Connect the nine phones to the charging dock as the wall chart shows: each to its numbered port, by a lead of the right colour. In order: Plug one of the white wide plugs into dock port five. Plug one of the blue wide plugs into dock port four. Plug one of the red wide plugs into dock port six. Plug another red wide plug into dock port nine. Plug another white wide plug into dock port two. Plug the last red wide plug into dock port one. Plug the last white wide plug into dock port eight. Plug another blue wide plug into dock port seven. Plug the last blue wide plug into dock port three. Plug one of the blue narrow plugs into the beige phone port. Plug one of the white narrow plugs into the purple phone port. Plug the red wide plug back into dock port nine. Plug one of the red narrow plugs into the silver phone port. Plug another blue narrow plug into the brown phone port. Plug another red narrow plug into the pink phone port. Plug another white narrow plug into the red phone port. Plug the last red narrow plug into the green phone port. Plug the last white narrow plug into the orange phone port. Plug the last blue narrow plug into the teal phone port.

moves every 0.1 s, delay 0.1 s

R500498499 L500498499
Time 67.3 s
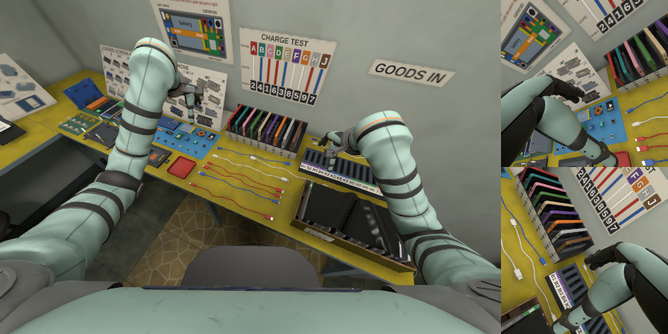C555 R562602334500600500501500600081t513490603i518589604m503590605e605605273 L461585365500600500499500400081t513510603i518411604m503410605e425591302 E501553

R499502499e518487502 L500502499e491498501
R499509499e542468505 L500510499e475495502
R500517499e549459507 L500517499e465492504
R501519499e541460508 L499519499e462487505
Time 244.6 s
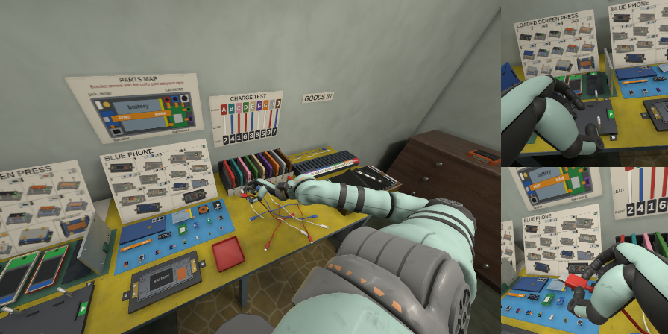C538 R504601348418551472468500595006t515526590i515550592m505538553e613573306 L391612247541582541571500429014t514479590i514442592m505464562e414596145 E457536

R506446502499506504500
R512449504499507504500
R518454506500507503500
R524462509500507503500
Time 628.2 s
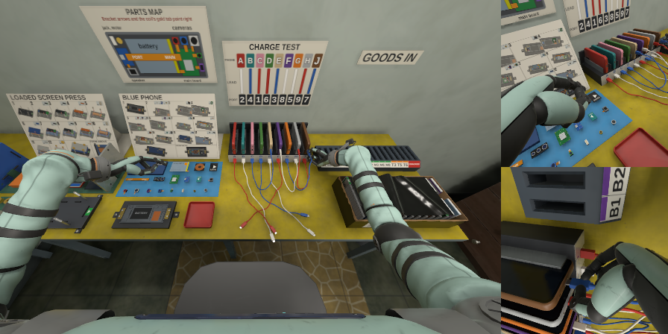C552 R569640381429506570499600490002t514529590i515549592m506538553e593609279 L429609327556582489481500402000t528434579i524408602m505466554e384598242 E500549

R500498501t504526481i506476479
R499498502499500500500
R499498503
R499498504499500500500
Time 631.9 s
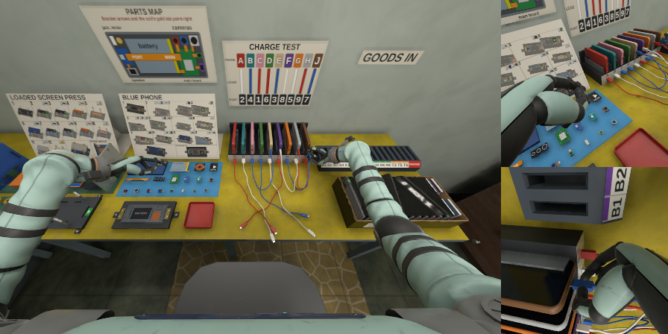C552 R569640382429512570499599483003t511529590i515550593m506538553e594606281 L429609327556582488481500402000t528434579i524408602m505466554e384598242 E500549

R500498498501499500500t500497500i500503500
R499499494504495500500t500495500i499505499m500499503
R499499491506491500500t501496500i499503499m500498506
R499499489507489500500t502498500m500498506
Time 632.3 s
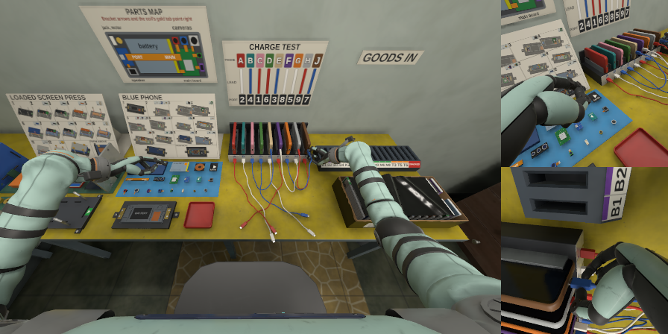C552 R568639381427510568500599486008t512526590i515554593m506538553e594607281 L429609327556582489481500402000t528434579i524408602m505466554e384597242 E500549

R499499490507490501500m500499506
R500499493505494501500
hold
Rm500501502
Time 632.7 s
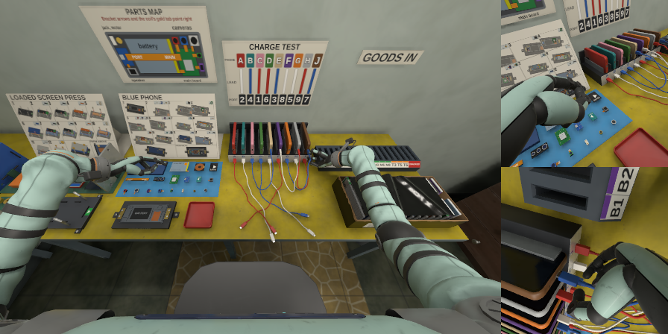C552 R568639377419503558501600495009t514524590i514556592m506536561e594608279 L429609327556582489481500402000t528434579i524408602m505466554e384597242 E500549

hold
Rt501502500i501497499
R500497499t501505500i501494499
R501497499i501495500
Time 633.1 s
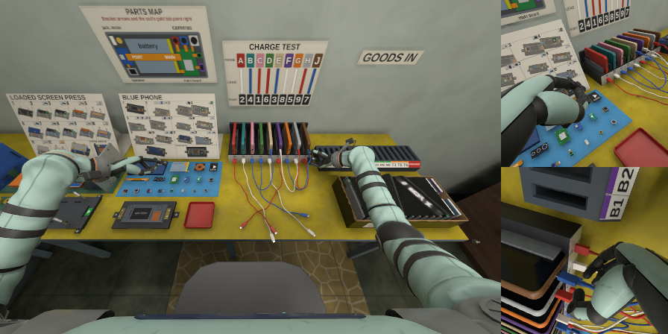C552 R568639377419503558501600495009t514524590i514555592m506537562e594608279 L429609327556582489481500402000t528434579i524408602m505466554e384597242 E500549

Ri500495500
Ri500496500
Ri500497500
Rt500501500
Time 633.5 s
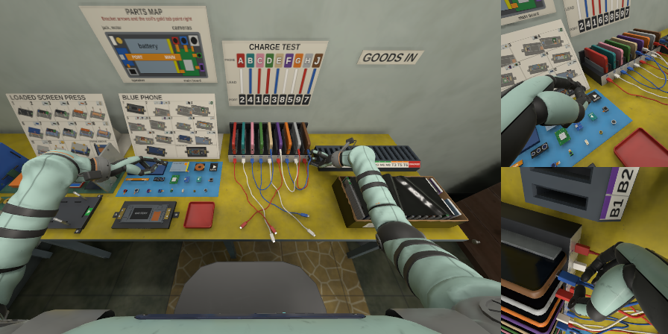C552 R568639377419503558500600495001t515529590i515548592m506537563e594608279 L429609327556582489481500402000t528434579i524408602m505466554e384597242 E500549

R500498501499499500500t500498500
R500497502498499500500t500504498i501495498m500500499
R501497503t501509496i502490495m500500497
R501498505499500500500t502513493i503487492
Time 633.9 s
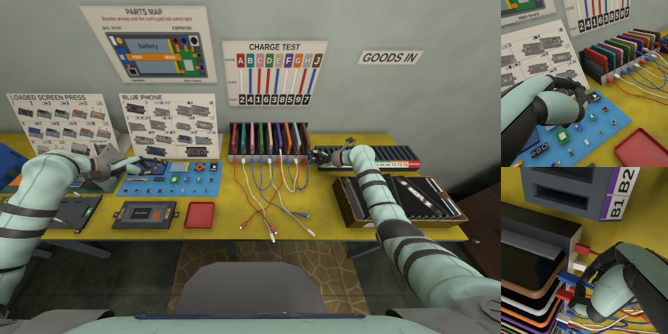C552 R568639378418504557500600493000t515529590i516546591m506537562e594607281 L429609327556582489481500402000t528434579i524408602m505466554e384598242 E500549

R500498506t501510495i502491495m500500497
R499497507t501508496i501492496m500500497
R499498507t501507497i501493497
Rm500500497
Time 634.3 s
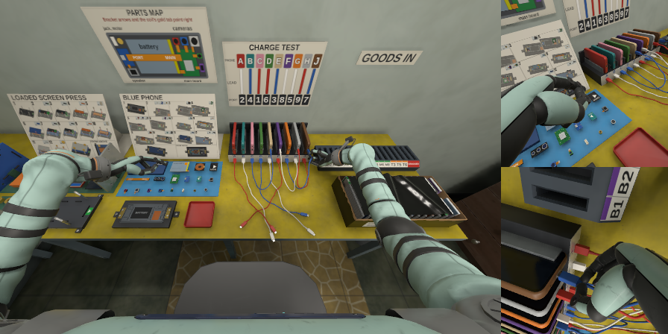C552 R568639379418505557501600492000t515531589i517545590m506537559e594606283 L429609328556582489481500402000t528434579i524408602m505466554e384598243 E500549

Rt500506497i499493497
Rt501505498i501494498m500500497
Rt501504498i501495498
R498497505t501504499i501495499m500500498
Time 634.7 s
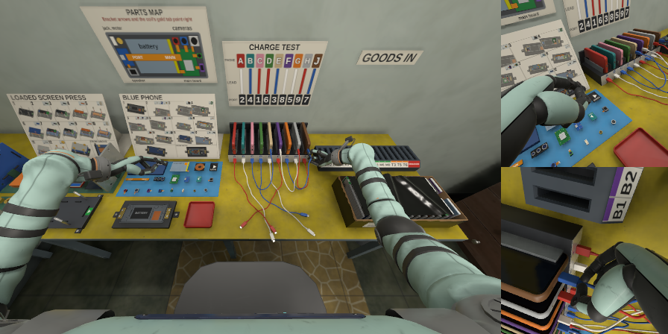C552 R568639379418505557500600492000t514531589i516545590m506537556e594606282 L429609327556582489481500402000t528434579i524408602m505466554e384598242 E500549

R497498506i501496499m500500498
Rt501503499m500501498
hold
R499497505500500500500
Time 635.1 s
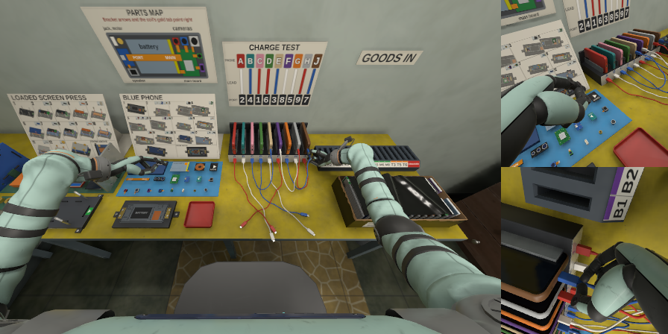C552 R568640380418505557501600492000t514531589i516545590m506538553e594606283 L429609328556582489481500402000t528434579i524408602m505466554e384598243 E500549

Rt501502499
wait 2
Rm500499501 Lt499506507i498500500
Lt497524520i494501501m500499503
Lt492549527i491503502m500499504
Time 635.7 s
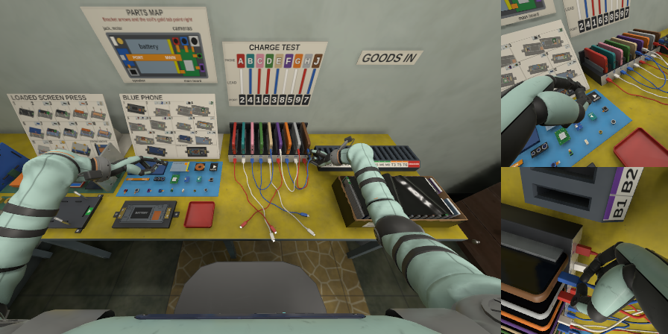C552 R568640380418505558501600492000t514531589i516545590m506538553e594606283 L429609328556582489481500402000t527437582i523408602m505466554e384598243 E500549

Lt489564520i492503502m500498507
Lt487556506i494503501m501499505
Lt491536497m501498504
Lm500499502
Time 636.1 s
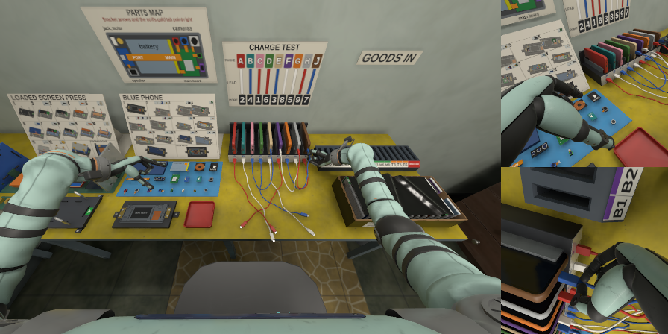C552 R568640380418505558501600492000t514531589i516545590m506537553e594606283 L429609328556582489481500402050t516500606i514410604m505465560e384598243 E500549

Lm500499502
Ri500497500 Lt500495501i500503501
R499497503t501499500i500501500m500500502 Lt500490498i500508501
R499497500t500494502i498507501m500500505 Lt500486493i500511496
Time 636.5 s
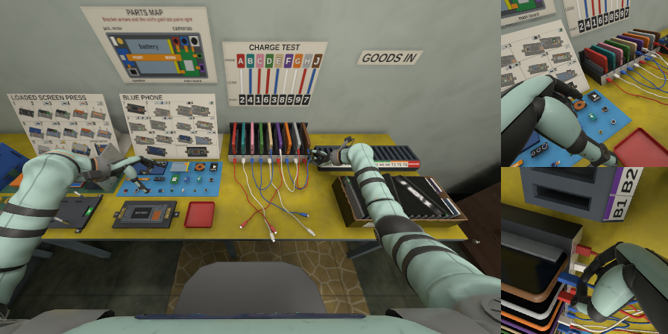C552 R568640380418505558501600492000t514531589i516545590m506537553e594606283 L429609328556582489481500402057t513507604i513412604m505464563e384598243 E500549

Rt500490502i498512501m499501506 Lt500486487i500512491
R501498499t500489503i498512501m499500505 Lt500489488i500512486
R510496492t501489503i499507501m500500504 Lt500489492i500510490
R519494485500499499500t501494500m500499503 Lt500490497i500510495
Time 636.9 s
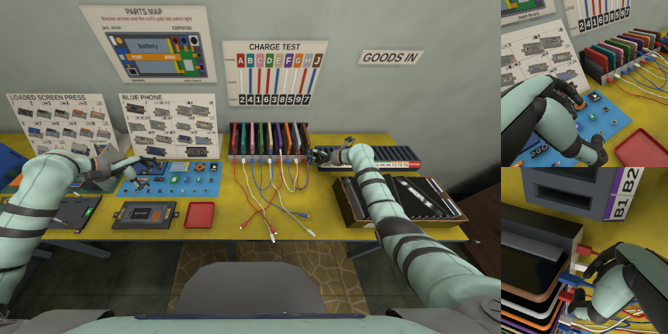C552 R568639378418505557500600492012t514523591i514557591m505537560e594606281 L429609327556582488481500402031t513490592i513430594m505464563e384598242 E500549

R520489482500495496500t500499499 Lt501489499i501510499
R515485483500491492500t500502499 Li501509500
R509484487501488489500 Lt500496499i501506498m500500499
R506483490502487488500 Lt499505500i500502500m499500500
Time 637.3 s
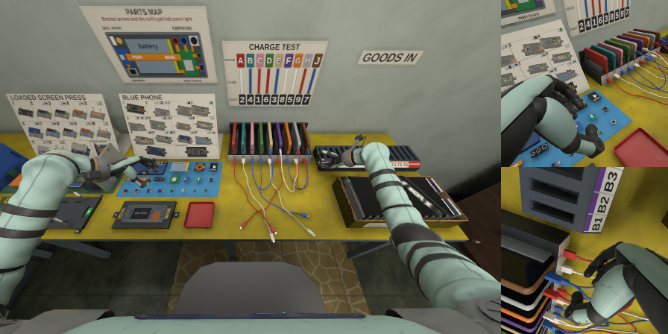C552 R575635371414512550510599493015t514520591i514558592m505537562e601606277 L429609327556582489481500402015t514479590i514441592m505464563e383598242 E500549

R504482491503487488500e508491503 Lt500503500i500503500m499500500
R502482491503487488500 L502499499t501500500i500502501m500500501
R501482491504486488500 L512501497500502500500t501497500m501500500
R501482491505486488500 L523504496500505500500t500496500
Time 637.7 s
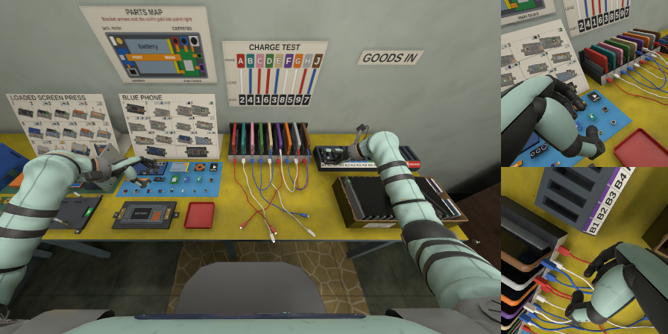C552 R576629367410527533529596501014t514521591i514558592m505537562e605602277 L430610327556582488480500402015t514481590i514444592m505464563e384598242 E500549

R500483491505486488500 L534508496500508500500t500494498i501507497m500500499e510512511
R500483490505487489500 L543510495501509500500t501485494i503515492m500500497e514515515
R500484489506487489500 L547511494501510500500t500499500i500501500m499500500e516514516
R500485488507486489500 L548510494500511500500t500503502i499494503m500500501e518514519
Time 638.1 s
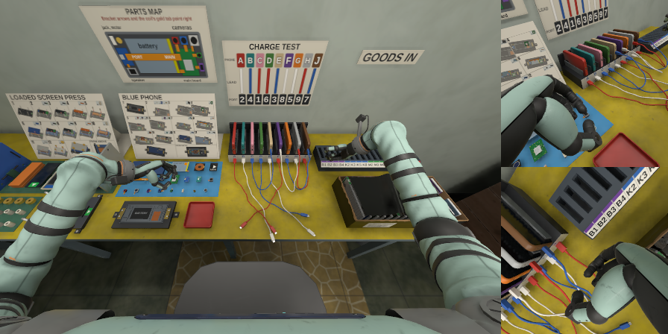C552 R576622362411544516546587518014t514521591i514558592m505537562e610597277 L449615325554582481467500406000t515470587i516454587m505464561e389603247 E500549

R500486486507486490500 L548511494500511500500e520514520
R499488485507487491500 L548511494500511500500e521514520
R499488485508487491500 L548510494500511500500e523513521
R499489484509486491500 L548511494500511500500e526513520
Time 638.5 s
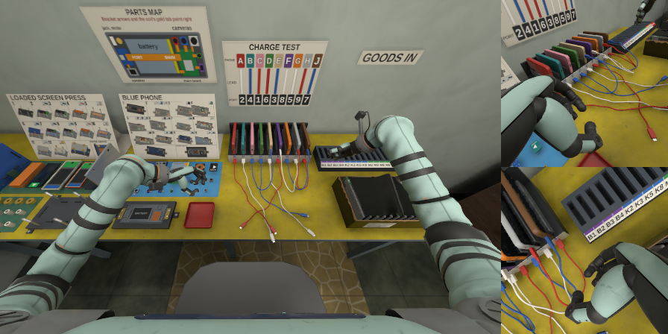C552 R576618356416554506553578535014t514521591i514558592m505537562e613596275 L467620323550582473453500412010t514477590i515444592m505464562e396608254 E500549

R499490484509486491500 L548511494500511500500e528513519
R499491484509487491500 L548511494501511500500
R499492483510487492500 L547513494501510500500
R499492482511486493500 L546515494500510499500
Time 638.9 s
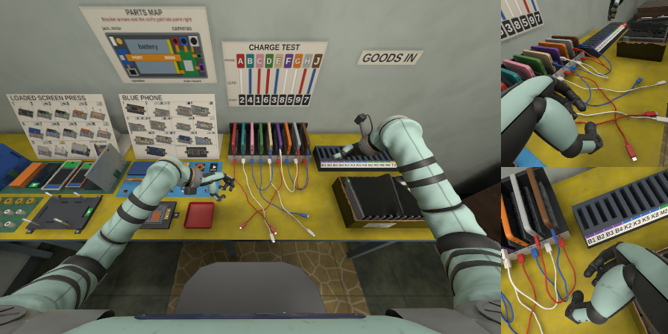C552 R576614350425566498553563556014t514521591i514558592m505537562e616596270 L489626320545582465439500421011t514477591i515444592m505464562e408613263 E500549

R499493482511486493500e502508484 L544518494500511499500e534510513
R498494482510487494500e501509484 L542523495500511500500e535510510
R498494482511487495500e501509483 L537529495500510500500e533508507
R499494482512487495500e500509481 L531534495501510500500e529506503
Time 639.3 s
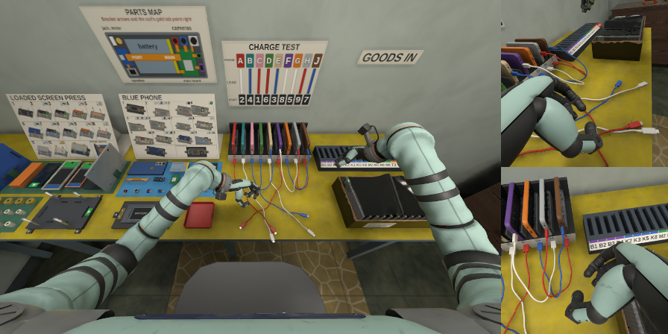C552 R576612342433574495546547576014t514521591i514558592m505537562e618599263 L508635318538582457426499432011t514477591i515444592m505464562e422617269 E500549

R499494481512487495500e499510480 L524534494501509500500e525505501
R498494481511486496500e497510480 L519531492501508500500e521504499
R498495481512486496500 L513525491501506500500
R498495482512487497500 L508518491500504500500e506501499
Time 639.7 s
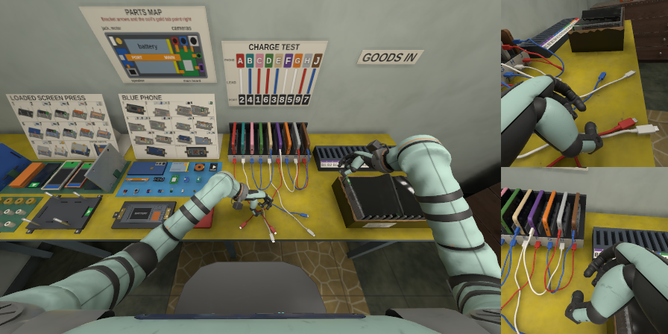C552 R576610334439579496531529591014t514521591i514558592m505537562e617603253 L518650315532582453418500443011t514477591i515444592m505464562e434620270 E500549

R498495482512487498500 L503509494e500500501
R498495482513487499500
R498495481513486499500
R499495482512487499500 L499499499
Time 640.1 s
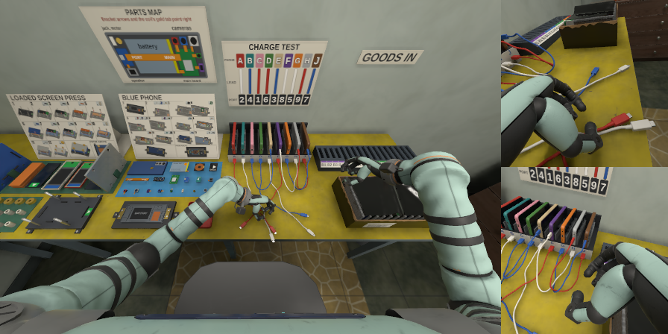C552 R576609327442582500513509599014t514521591i514558592m505537562e614608243 L520654313531582452416499445011t514477591i515444592m505464562e435620270 E500549

R499496489507493500500
R499498496502498500500
hold
hold
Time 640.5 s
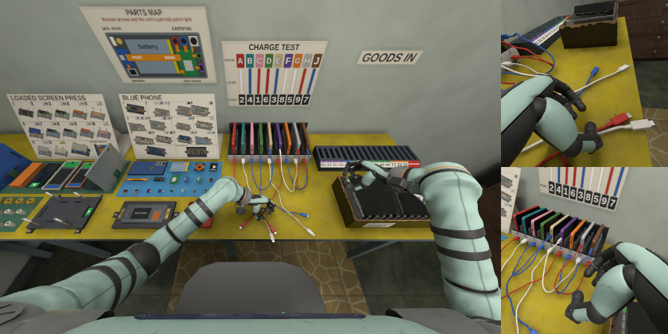C552 R576608323443582502504500600014t514521591i514558592m505537562e612611237 L520654313531582452416499445011t514477591i515444592m505464562e435620270 E500549

hold
hold
R498498498 L498498499
R497498498
hold
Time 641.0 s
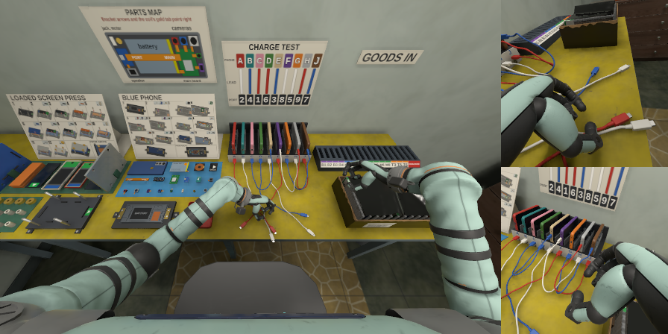C552 R576608323443582502504500600014t514521591i514558592m505537562e612611237 L519654313531582452416499445011t514477591i515444592m505464562e435620270 E500549

hold
hold
L496499489500500501500t499505500i499495500
L493500479499499502500t499511501i499489500
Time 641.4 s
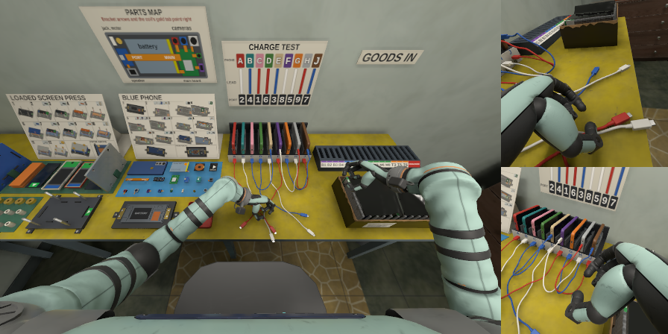C552 R575608323443582502504500600014t514521591i514558592m505537562e612611237 L519654313531582452416499445011t514477591i514444592m505464562e435620270 E500549

L492501472498498503500t498515502i498484502
L491502470497498503500t499516507i499484507
L492504474497498503500i499489507
L493506480
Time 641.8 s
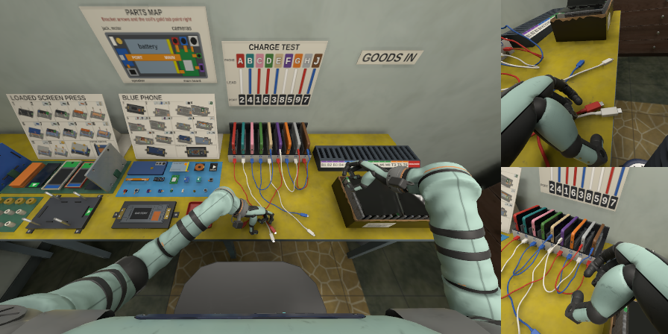C552 R575608323443582502504500600014t514521591i514558592m505537562e612611237 L516655301529582450418494443036t513493595i513426597m505464562e430622263 E500549

L496507488499500501500t500503502
L499508495
L502504500
L505500503
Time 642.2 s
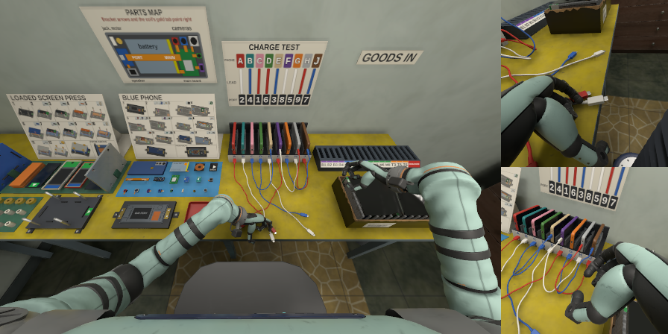C552 R575608323443582502504500600014t514521591i514558592m505537562e612611237 L515659297528582449419492442041t513498598i513425599m505464562e428623259 E500549

L507499504
L507499505i500498500
L506499505i500497500
R499498499500499500500 L506499504
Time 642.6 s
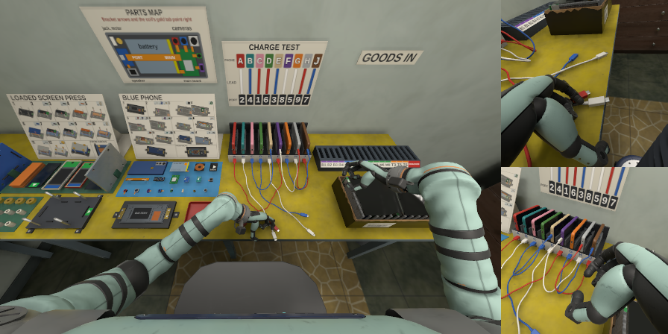C552 R575608323443582502504500600014t514521591i514558592m505537562e612611237 L518659300528582449419492443041t513498598i513426599m505464562e431623261 E500549

L507499504i500496500
L507499504
L506499504i499496500
L506498504
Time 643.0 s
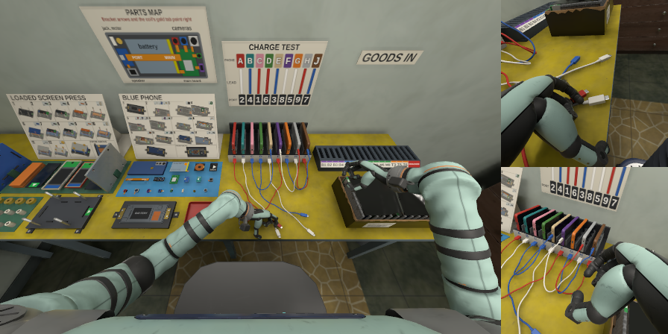C552 R575608323443582501503500600014t514521591i514558592m505537562e613611237 L521659301528582449419492443041t513498598i513424599m505464562e434623263 E500549

L504495502i499496500
L501492500
L499493500i500499500
Li500502500
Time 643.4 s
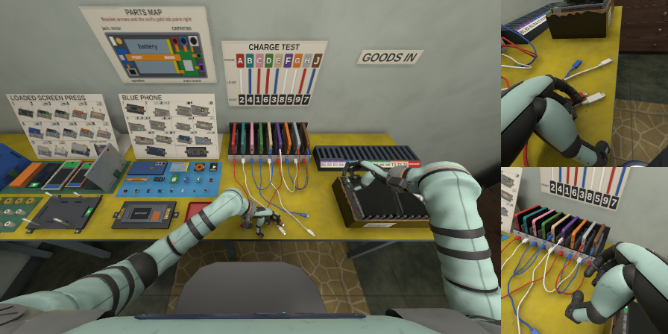C552 R575608323442582501503500600014t514521591i514558592m505537562e612611237 L522657302527582449419492442043t513498598i512421599m505464562e435622265 E500549

hold
Li500502500
hold
L499498499500499500500t500499499i500503498
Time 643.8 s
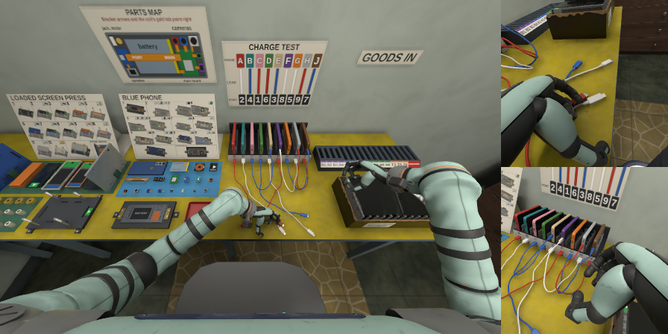C552 R575608323443582501503500600014t514521591i514558592m505537562e613611237 L522657302528582449419492442042t513498598i512423599m505464562e435622265 E500549

L499494501501494499500t500494493i500508492
L498488504501489498500t501488492i501512492
L497489509502486498500t500489494i501511495
L497495514502484498500t501490497i501510498
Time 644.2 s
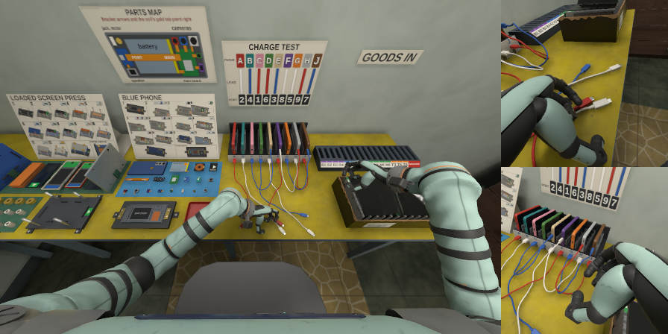C552 R575608323443582501503500600014t514521591i514558592m505537562e613611237 L522654304534582454426494433029t513490592i513433592m505464562e434623262 E500549

L498499516502484498500t501489499i501506500e499502492
L498500517503484498500i501505500e496500497
L498499516503485498500t500495500e499501495
L498499513502487498500t500501499i501505498m500500499e501502495
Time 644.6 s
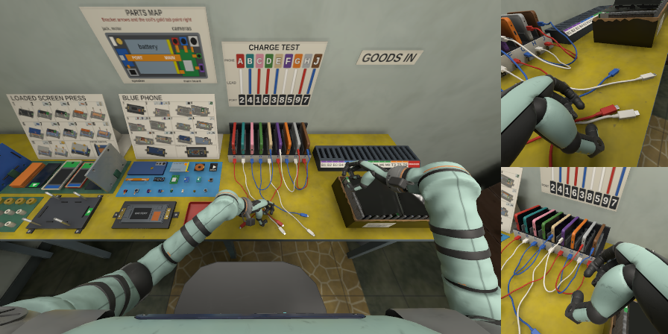C552 R575608323442582501503500600014t514521591i514558592m505537562e612611237 L522654312546582466444498417014t514479591i514441592m505464562e433624259 E500549

L499499507501492499500t500505500i500501500m500499500e500501498
L499499502t500499500i500502500
L499498500501499500500t500497499i500504499
Lt501486495i502514494m500500498
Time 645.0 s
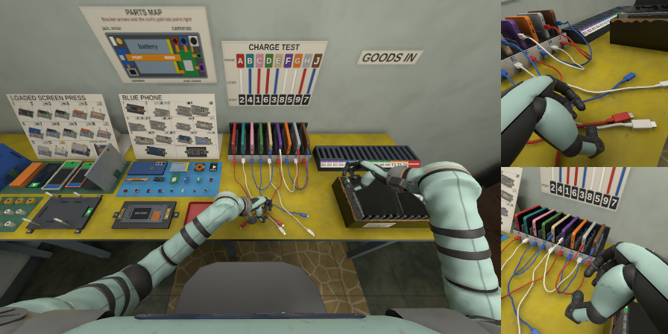C552 R575608323443582501503500600014t514521591i514558592m505537562e613611237 L522654315550582472452500412014t514480591i515444591m505463562e433624258 E500549

Lt500498500i500500501m500501500
Lt500501501i499496502
L507501495500504500500m500500501
L517505491500508500500e504497513
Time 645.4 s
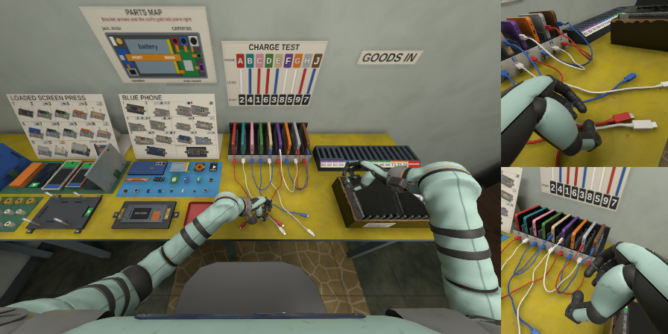C552 R575608323443582501503500600014t514521591i514558592m505537562e613611237 L523654315550582471450500413009t514476590i515445591m505464562e434624259 E500549

L521509490500509500500e503494519
L519511490500509500500e505494517
L513511492e506497508
L506510495e505500501
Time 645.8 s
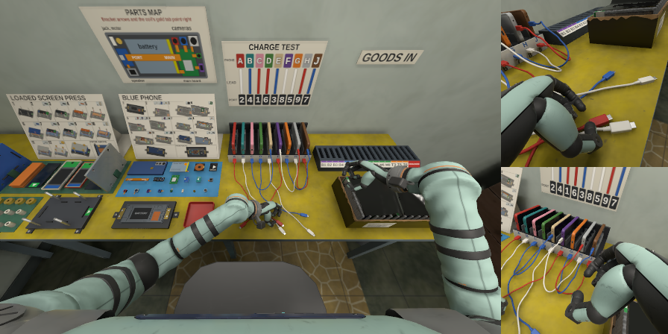C552 R575608323443582501503500600014t514521591i514558592m505537562e612611237 L531659311546582466441500419010t514477590i514444592m505463562e435622264 E500549

L503506499500498499500e505502496
L502501502500495499500
L502499504500493500500
L502498505500492500500
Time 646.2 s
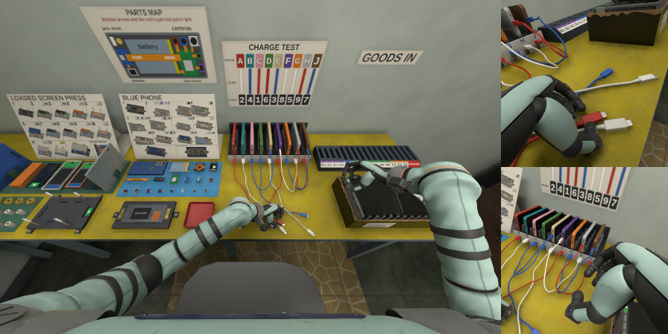C552 R575608323443582501503500600014t514521591i514558592m505537562e613611237 L533661311548582468445500417010t514477590i514444592m505463562e438623263 E500549

L502498505500492500500
L502499504501493500500e505502496
L501500502501495500500e500500501
L499502499
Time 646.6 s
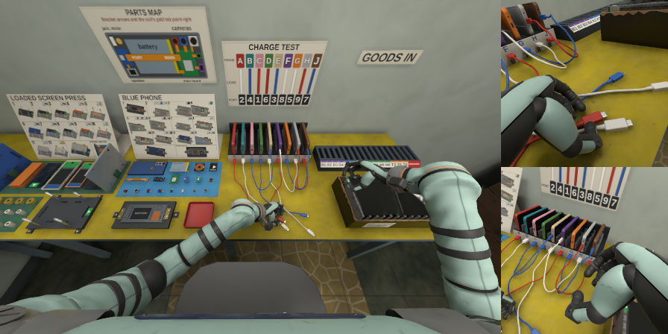C552 R575608323443582501503500600014t514521591i514558592m505537562e612611237 L534661314551582474455500411011t514477590i514444592m505463562e441624261 E500549

L499502498500500500500
L499503498
hold
Lt499502502
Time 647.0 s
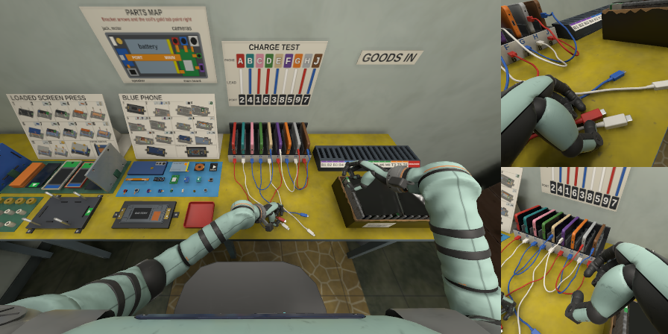C552 R575608323443582501503500600014t514521591i514558592m505537562e613611237 L534662314552582474455500411009t515476589i514444592m505463562e441624261 E500549

L499501499
hold
Lt499501502i500502500
Lt499497501i501505500
hold
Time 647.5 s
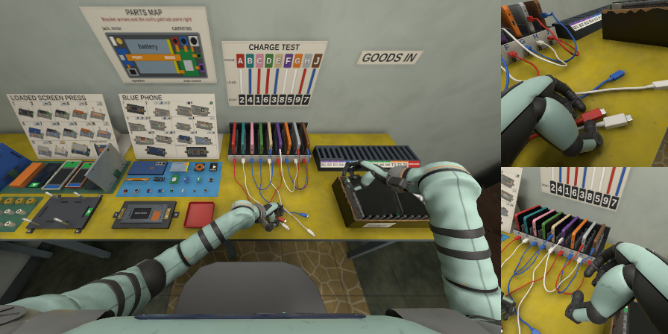C552 R575608323443582501503500600014t514521591i514558592m505537562e613611237 L534662314551582474455500411009t516475589i514445592m505463562e441624261 E500549

Lt499497501i501505500
Lt499502501i501505500
Li500505500
Lt499500500i500502499
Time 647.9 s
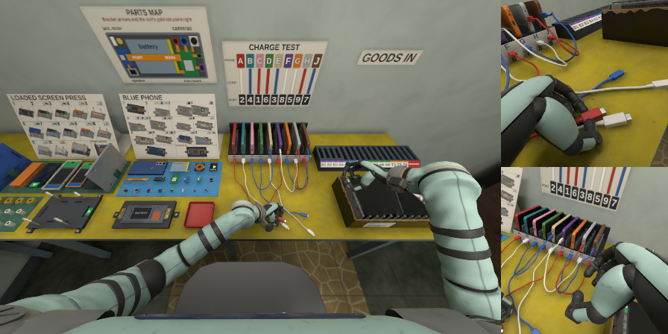C552 R575608323443582501503500600014t514521591i514558592m505537562e613611238 L534662314552582474455500411005t516474589i516451592m505463562e441624261 E500549

Lt500492498i501508495m500500498
Lt501485494i503513491m500500497
Lt501482492i503515489
Lm500500497
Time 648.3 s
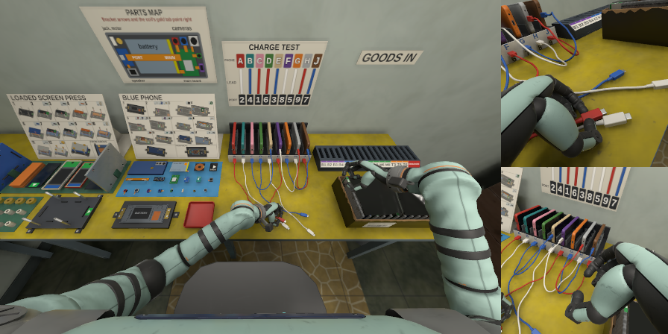C552 R575608323443582501503500600014t514521591i514558592m505537562e613611238 L534662314551582474455500411003t516473589i515452591m506463560e441624261 E500549

L499498500i504516489
L499494500t501483492m500500497
L498488500t501482492e496498504
L496483500t501485493i503515490m500500497e491496508
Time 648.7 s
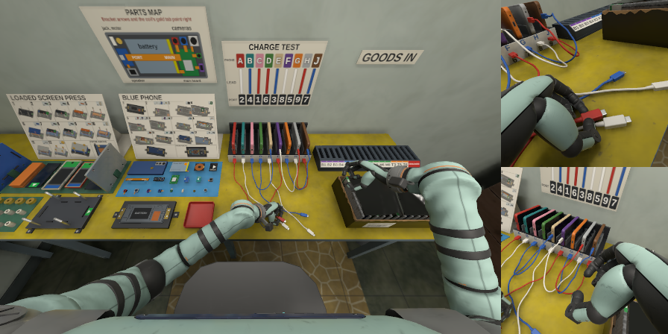C552 R575608323442582501503500600014t514521591i514558592m505537562e612611237 L533661314551582474455500411002t515472589i515452592m506463557e440624261 E500549

L493481500t501490496i502511494e486494512
L491481500t501493497i502509495m500500498e487495511
L493487500m500500498
hold
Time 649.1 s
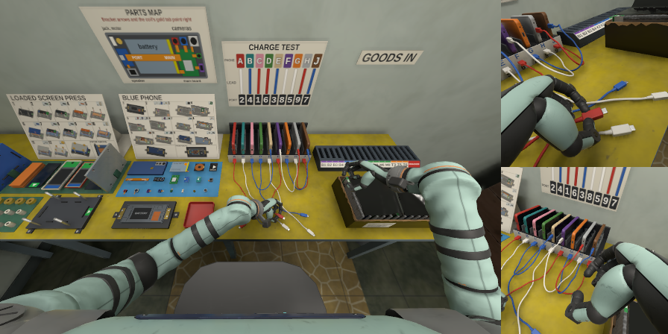C552 R575608323443582501503500600014t514521591i514558592m505537562e613611237 L531654314551582474455500411002t515472590i517452593m506463554e435622265 E500549

Lm500499498
hold
hold
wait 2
L490496499497495501500
